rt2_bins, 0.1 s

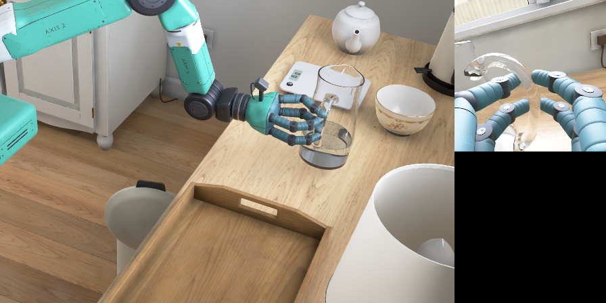R 383 -634 946, 5 -100 4, -98 -5 -21, 9, tips 15 -17 147, 18 8 145, -18 16 147, -18 -7 144. Camera -852 -851 1773, 76 25 -60, 37 -92 9

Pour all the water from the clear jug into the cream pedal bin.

0 128 128 128 128 127 128 255 128 128 128 128 128 128 128 128 128 128 128 129
